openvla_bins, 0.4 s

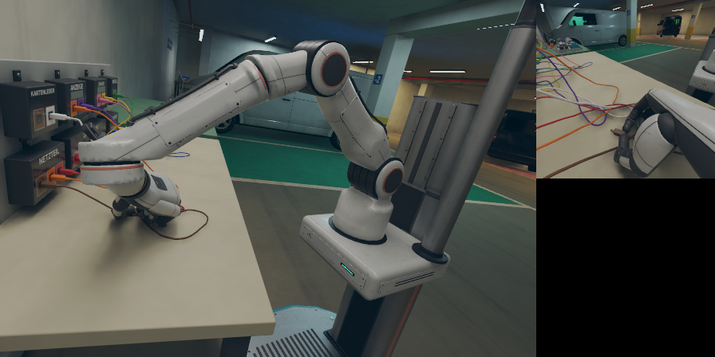R -326 87 697, -60 57 56, 61 -13 78, 0, tips 26 49 154, 27 76 157, 9 61 94, -14 58 84, -30 58 76. Base. Camera 1210, 18 -93 -31

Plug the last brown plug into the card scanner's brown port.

128 126 126 128 128 128 0 127 113 134 124 149 136 128 129 136 128 127 133 128 126 131 128 128 128
